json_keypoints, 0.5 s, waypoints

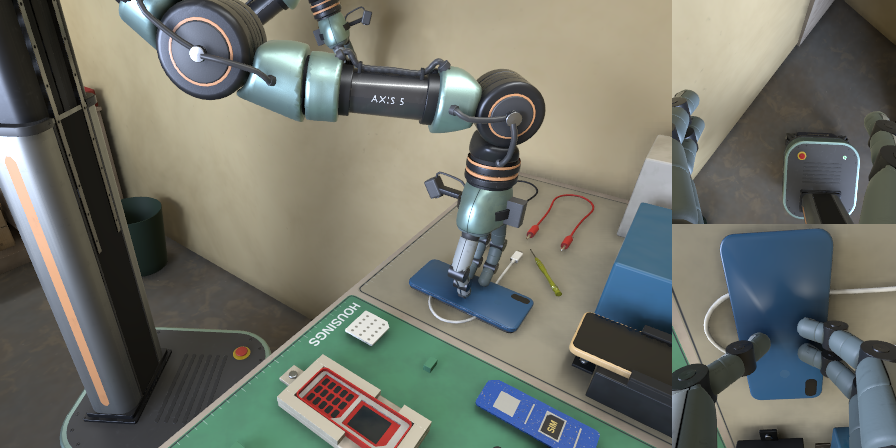R 610 -263 26, 1 -1 -100, 59 81 0, 21, tips 0 -20 145, 12 19 146, -12 19 146. L 438 243 161, 37 0 -93, 0 -100 0, 126, tips 0 75 145, 12 -74 147, -12 -74 147. Base. Camera 454 -752 398, -5 86 -51, 100 6 0
{"right": {"points": [609.4, -262.1, 146.0, 598.2, -279.5, 26.0, 622.7, -246.2, 26.0], "thumb": [0.0, -19.7, 144.6], "index": [11.5, 18.7, 145.7], "middle": [-11.5, 18.7, 146.0]}, "left": {"points": [393.7, 243.0, 272.1, 438.5, 170.2, 160.6, 438.4, 316.3, 160.8], "thumb": [0.0, 75.1, 145.4], "index": [11.5, -74.1, 146.5], "middle": [-11.5, -74.1, 146.5]}, "base": [0.0, 0.0, 0.000]}

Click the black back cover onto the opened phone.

{"right": {"points": [607.0, -262.6, 130.0, 597.9, -277.6, 9.9, 619.0, -248.4, 10.1], "thumb": [0.0, -17.4, 144.1], "index": [11.5, 16.2, 145.9], "middle": [-11.5, 16.1, 146.1]}, "left": {"points": [395.4, 241.7, 271.9, 440.0, 169.1, 160.2, 439.9, 315.2, 160.8]}, "base": [0.1, 0.0, 0.000]}
